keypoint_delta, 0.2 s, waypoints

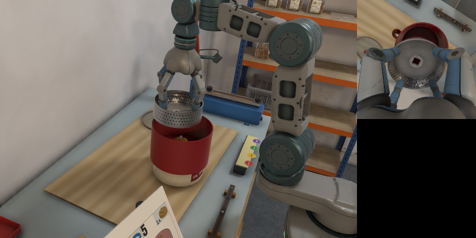R 38 425 880, -1 100 1, -67 0 -74, 108, tips 0 -64 158, 63 0 157, 0 63 157, -63 0 158. Base. Camera 695, 4 49 87, 100 -9 0

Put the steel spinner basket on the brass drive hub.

R516564484543499536465501464t500478496i528500495m500532494r472500495 B500500500
